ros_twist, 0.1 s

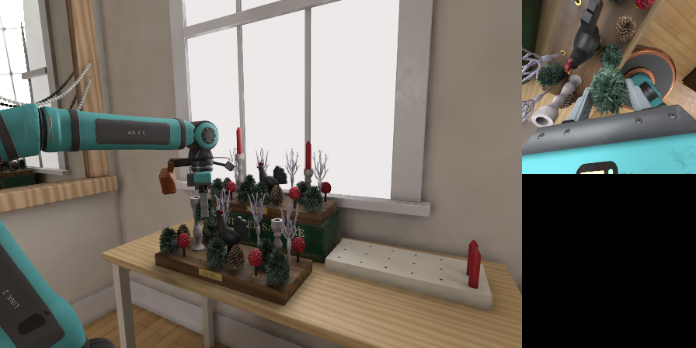R 392 -47 215, 0 -1 -100, -65 -76 1, 58. Camera -162 -694 445, 78 60 -15, 61 -79 -2

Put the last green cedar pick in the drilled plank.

twist: {linear: {x: 0.007, y: 0.077, z: -0.178}, angular: {x: 0.03, y: 0.02, z: 0.10}}
gripper: {position: 0.052}
